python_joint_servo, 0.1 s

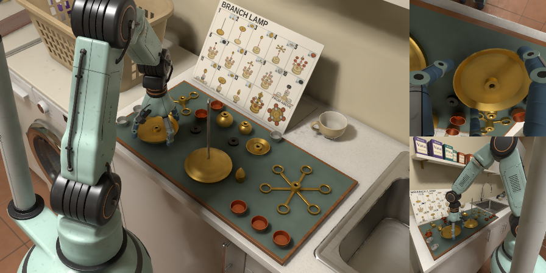R joints -26 14 123 -7 38 -44, 340 167 58, -1 -2 -100, 25 97 -3, 124, tips 0 -51 149, 72 33 147, -72 33 146. Torso joints 291. Base. Camera -315 -627 1014, 53 49 -69, 68 -73 0
arm.servo_j([-0.457, 0.249, 2.148, -0.114, 0.659, -0.773])
arm.gripper.move(0.124)
arm.move_thumb(0.000, -0.051, 0.149)
arm.move_index(0.072, 0.033, 0.147)
arm.move_middle(-0.072, 0.033, 0.146)
torso.move(0.291)
base.move(0.000, 0.000, 0.000)

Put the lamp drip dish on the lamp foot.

arm.servo_j([-0.435, 0.180, 2.070, -0.079, 0.799, -0.831])
arm.gripper.move(0.109)
arm.move_index(0.049, 0.028, 0.152)
arm.move_middle(-0.048, 0.028, 0.152)
